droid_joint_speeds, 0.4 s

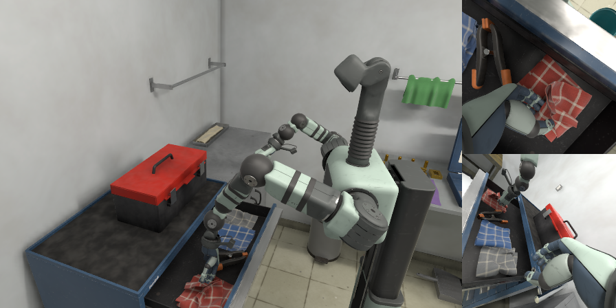R joints 147 110 62 138 72 -9 -86, 363 -306 1076, 17 12 -98, 80 56 20, 22, tips 13 22 104, 18 57 105, 3 56 105, -11 57 103. L joints 115 -10 23 89 39 -22 -104, 494 173 906, 22 80 -56, 15 54 83, 29, tips 13 -19 104, 18 -59 105, 3 -60 105, -11 -60 102. Torso joints 797. Base. Camera 302 894 1734, 14 -89 -44, -99 -16 2

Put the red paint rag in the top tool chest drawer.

[0.00, 0.00, 0.00, 0.00, 0.00, 0.00, 0.00, 0.73, 0.000, 0.000, 0.000, 0.000, 0.000, 0.000, 0.000, 0.000, 0.000, 0.000, 0.000, 0.000, 0.01, -0.09, 0.06, -0.02, 0.03, -0.05, 0.08, 0.64, 0.000, 0.000, 0.000, 0.000, 0.000, 0.000, 0.000, 0.000, 0.000, 0.000, 0.000, 0.000, 0.000, 0.000, 0.000, 0.000]
